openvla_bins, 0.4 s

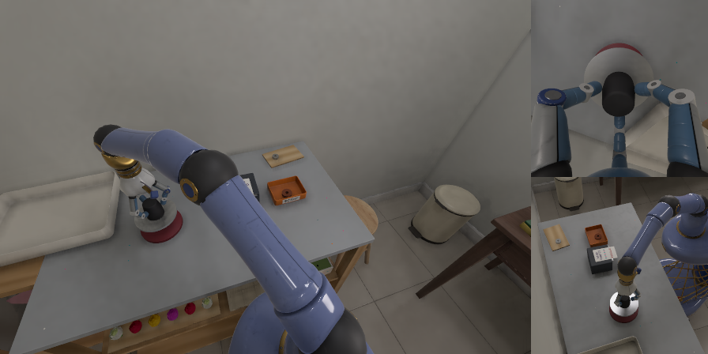R -363 89 728, 0 70 71, -93 27 -26, 54, tips 0 -37 144, 29 16 143, -31 18 143. Base. Camera 698, 0 -70 -71

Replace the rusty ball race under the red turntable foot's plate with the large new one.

143 98 80 128 128 128 175 128 110 131 145 139 131 113 137 131 128 128 128
